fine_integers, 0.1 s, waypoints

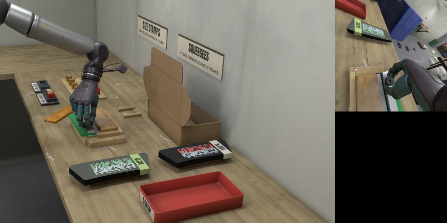R 616 -69 64, 0 0 -100, -41 -91 -1, 28, tips 16 23 124, 24 66 125, 7 67 126, -10 42 56, -22 42 51. Base. Camera 676 -1388 631, 14 92 -37, 99 -14 4
61604,-6876,6360,-30676,6541,-37,2835,1615,2328,12440,2401,6603,12505,658,6722,12558,-1047,4246,5562,-2223,4158,5067,0,0,0

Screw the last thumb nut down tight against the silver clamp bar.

61450,-6767,6419,-31105,-4665,13,2959,1515,2428,12439,2398,6731,12509,655,6845,12555,-1047,4046,6162,-2095,3804,5703,40,37,-2
